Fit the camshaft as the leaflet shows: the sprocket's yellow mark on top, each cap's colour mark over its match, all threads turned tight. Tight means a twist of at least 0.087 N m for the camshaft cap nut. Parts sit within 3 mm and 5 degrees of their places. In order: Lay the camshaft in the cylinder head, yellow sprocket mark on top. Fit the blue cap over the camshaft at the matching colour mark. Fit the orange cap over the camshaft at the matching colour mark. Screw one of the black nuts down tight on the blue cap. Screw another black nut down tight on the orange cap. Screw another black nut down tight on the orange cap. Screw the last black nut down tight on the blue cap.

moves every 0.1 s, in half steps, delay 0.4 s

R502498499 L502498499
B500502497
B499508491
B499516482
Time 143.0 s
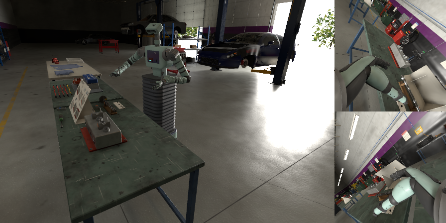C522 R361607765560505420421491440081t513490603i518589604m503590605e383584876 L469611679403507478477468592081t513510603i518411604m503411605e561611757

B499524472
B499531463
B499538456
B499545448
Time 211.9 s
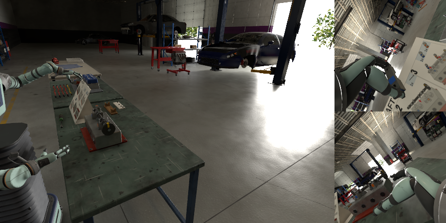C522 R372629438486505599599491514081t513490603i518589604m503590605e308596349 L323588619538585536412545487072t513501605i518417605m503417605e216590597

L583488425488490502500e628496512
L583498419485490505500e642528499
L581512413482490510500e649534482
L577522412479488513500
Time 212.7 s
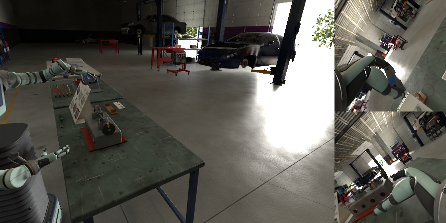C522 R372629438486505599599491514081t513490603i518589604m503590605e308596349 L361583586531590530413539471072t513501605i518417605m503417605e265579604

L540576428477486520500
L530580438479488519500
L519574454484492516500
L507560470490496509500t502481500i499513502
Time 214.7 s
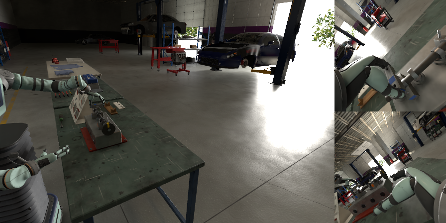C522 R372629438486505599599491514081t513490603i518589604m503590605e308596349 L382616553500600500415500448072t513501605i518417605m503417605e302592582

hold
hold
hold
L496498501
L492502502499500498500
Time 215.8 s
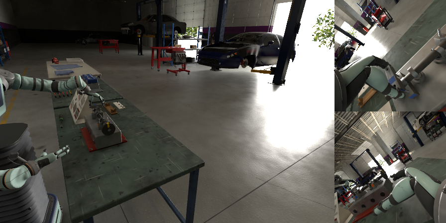C522 R372629438486505599599491514081t513490603i518589604m503590605e308596349 L381617553501600500415501447072t513501605i518417605m504417606e301593582

L496508501
L498508501
L498508501
L496508501
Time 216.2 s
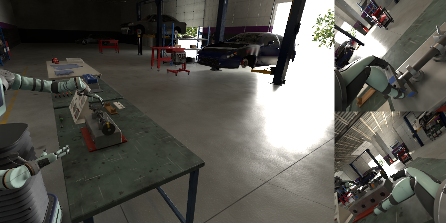C522 R372629438486505599599491514081t513490603i518589604m503590605e308596349 L380619553501600500415501447072t513501605i518417605m504417606e299595583

L496508501
L498508501
L498508501
L496506501
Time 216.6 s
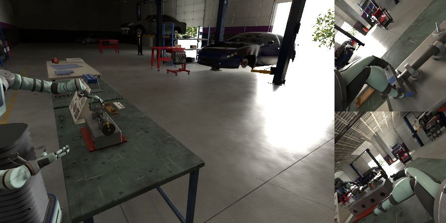C522 R372629438486505599599491514081t513490603i518589604m503590605e308596349 L380622553501600500415501448072t513501605i518417605m504417606e299596583

L496506501
L498508501
L498508501
L498504501
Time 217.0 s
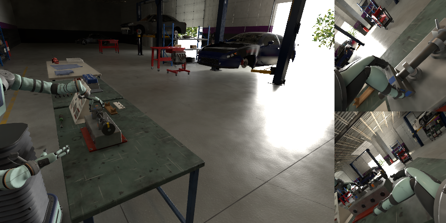C522 R372629438486505599599491514081t513490603i518589604m503590605e308596349 L380625553501600500415501447072t513501605i518417605m504417606e298597582

L496502501
hold
hold
L498498501
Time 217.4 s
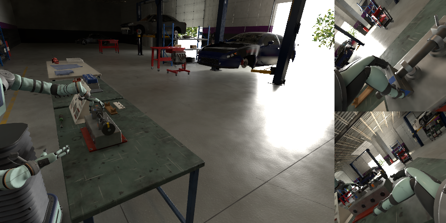C522 R372629438486505599599491514081t513490603i518589604m503590605e308596349 L380627553501600500415501447072t513501605i518417605m504417606e298598582

hold
hold
hold
L498496501
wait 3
Lt502482500i499512502m499505500
L496498501t501491501i500506501m500502500
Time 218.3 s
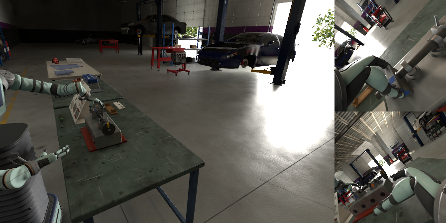C522 R372629438486505599599491514081t513490603i518589604m503590605e308596349 L380627553501600500415501447072t513501605i518417605m504417606e298598582

Lt500501500i500500501m501500500
Li500499500m501499500
Lt499501500i500499500m500498500
Lt500501500m500497500
Lt500502500i500499500m500497500
Lt500506499i500498500m500497500
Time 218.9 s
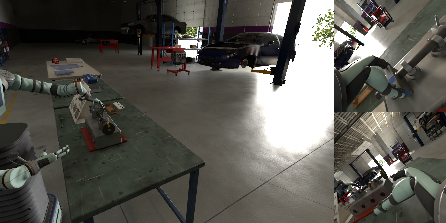C522 R372629438486505599599491514081t513490603i518589604m503590605e308596349 L380627553501600500415501447074t513502605i518415605m504416606e298598582

hold
Li500499500m499498499
hold
hold
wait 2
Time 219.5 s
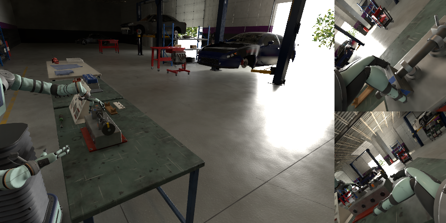C522 R372629438486505599599491514081t513490603i518589604m503590605e308596349 L380627554501600500415501447081t513510603i518411604m504412606e298598582

L498480501
L496462501
L494444506504504492500
L491430511510508484500
L484430522516512472500
L477434535519516462500
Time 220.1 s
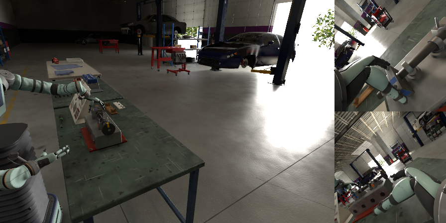C522 R372629438486505599599491514081t513490603i518589604m503590605e308596349 L380624553501600500415501448081t513510603i518410604m503411605e298598582

L475434540519518460500
L477432541519518460500
L484446530515514468500
L492466520508510479500
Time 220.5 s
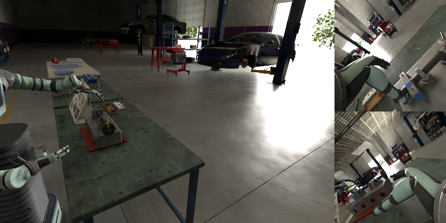C522 R372629438486505599599491514081t513490603i518589604m503590605e308596349 L378610557518598508413520455081t513510603i518410604m503411605e295594587

L497482509505504488500
hold
L498498501500500500500
hold
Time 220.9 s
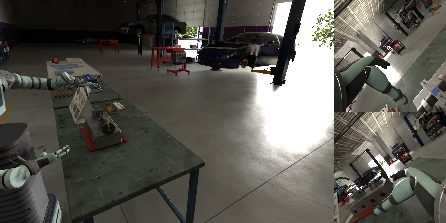C522 R372629438486505599599491514081t513490603i518589604m503590605e308596349 L375598565544588516417547469081t513510603i518410604m503411605e282592596

hold
B500498501
B500494503
B499489505
B498484506
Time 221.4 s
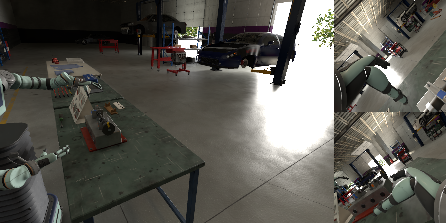C522 R372629438486505599599491514081t513490603i518589604m503590605e308596349 L376597566547587517418550471081t513510603i518410604m503411605e280591597

B498480508
B499476510
B499471512
B498467513
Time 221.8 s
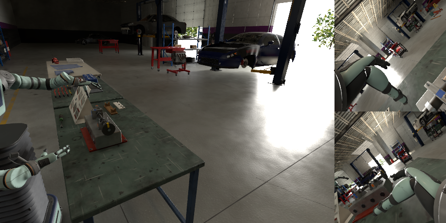C522 R373629437485506599598491515081t513490603i518589604m503590605e310596347 L375597565547587517419550470081t513510603i518410604m503411605e280591595

B497464515
B497460517
B497456519
B497452520
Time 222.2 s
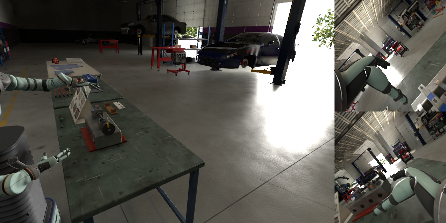C522 R376629430483506598598491518081t513490603i518589604m503590605e317596338 L375597558546587518420550467081t513510603i518410604m503411605e279591585

B497449521
B497446523
B497442524
B497439525
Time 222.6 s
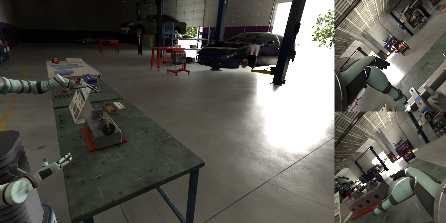C522 R383629420477506597597491523081t513490603i518589604m503590605e328596325 L375597547545587521421550463081t513510603i518410604m503411605e278591569

B497438526
B497435527
B496433528
B496431529
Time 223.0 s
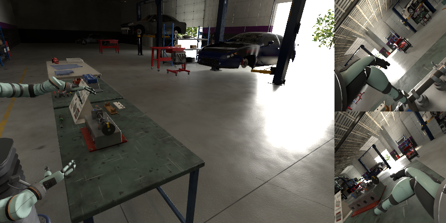C522 R394629406471506595595491530081t513490603i518589604m503590605e345596307 L377597533543587524424550458081t513510603i518410604m503411605e278592548

B496430529
B497429530
B497428530
B496427530
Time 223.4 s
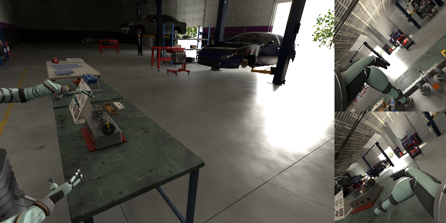C522 R407629390463505593592491538081t513490603i518589604m503590605e367596288 L380597515541587527428550452081t513510603i518410604m503411605e280592522

B496426531
B496426531
B496426531
B497426531
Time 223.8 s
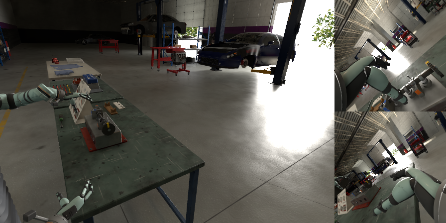C522 R424629375454505589588491546081t513490603i518589604m503590605e393596269 L385596496539587531433550445081t513510603i518410604m503411605e285592494

B497428530
B496429530
B496430529
B497431529
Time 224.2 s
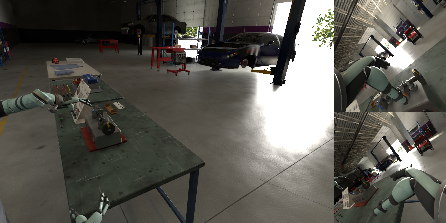C522 R442629360446505584584491554081t513490603i518589604m503590605e422596252 L392596477535587535438550439081t513510603i518410604m503411605e292592466

B497432528
B496435527
B496437526
B497440525
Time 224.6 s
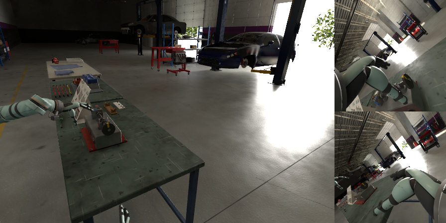C522 R461629347439505579578491562081t513490603i518589604m503590605e451596238 L401597460532587538444550434081t513510603i518410604m503411605e302592439

B497442524
B497445523
B497449522
B497452520
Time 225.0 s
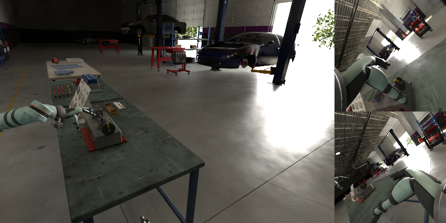C522 R480629337432505573573491568081t513490603i518589604m503590605e479596228 L410597444529587541450550429081t513510603i518410604m503411605e314592415

B497455519
B498459517
B498463515
B498467514
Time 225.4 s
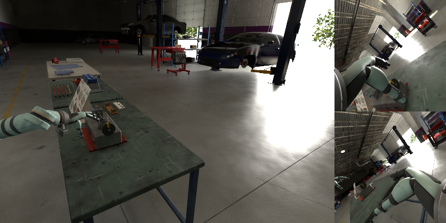C522 R496629331427505568568491573081t513490603i518589604m503590605e503596221 L419596432525587543455550426081t513510603i518410604m503411605e324592396

B498471513
B498475510
B499480508
B499484507
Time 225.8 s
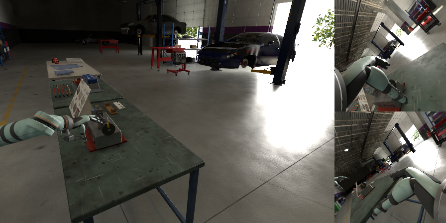C522 R509629326423505564564491577081t513490603i518589604m503590605e521596217 L426596423523587544459550423081t513510603i518410604m503411605e334591382

B499488505
B499493503
hold
hold
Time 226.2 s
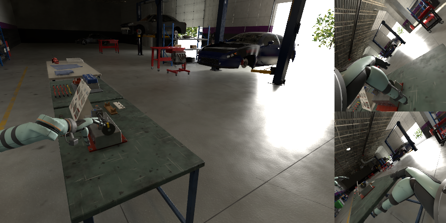C522 R516629324421505562561491579081t513490603i518589604m503590605e532596215 L430596418522587545462550422081t513510603i518410604m503411605e340591374

hold
hold
hold
hold
